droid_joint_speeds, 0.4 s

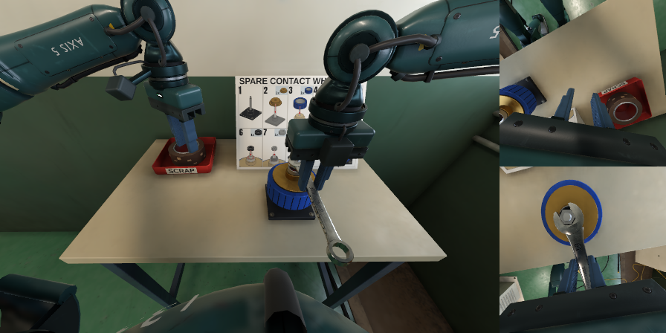R joints 132 28 -108 113 -55 80 66, 350 -71 156, 0 0 -100, 18 -98 0, 20. L joints 111 47 -84 106 -69 107 -146, 405 195 187, -1 1 -100, 50 87 0, 32. Torso joints 246. Base. Head 8 40. Camera 113 12 384, 76 11 -64, 14 -99 0

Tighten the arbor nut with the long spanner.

[0.06, -0.16, -0.06, -0.06, 0.07, -0.09, 0.56, 1.00, 0.00, 0.00, 0.00, 0.00, 0.00, 0.00, 0.00, 0.71, 0.000, 0.000, 0.000, 0.000, 0.00, 0.00]
